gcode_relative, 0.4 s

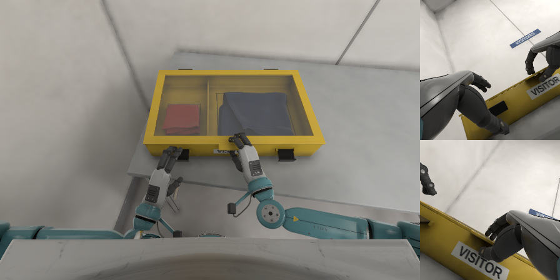R 416 -73 87, 76 34 -56, 60 -1 80, 29, tips 15 25 125, 21 68 125, 4 70 126. L 353 94 81, 78 -35 -53, -56 0 -83, 88, tips 15 5 124, 21 -99 125, 4 -98 126. Base. Head 0 58. Camera 119 0 602, 53 0 -85, 0 -100 0

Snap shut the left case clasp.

T1 G91 G1 X-0.1 Y0.1 Z-3.9 A0.0 B0.0 C0.0 S27.6
T1 M100 (middle) 0.1 -1.1 -0.3
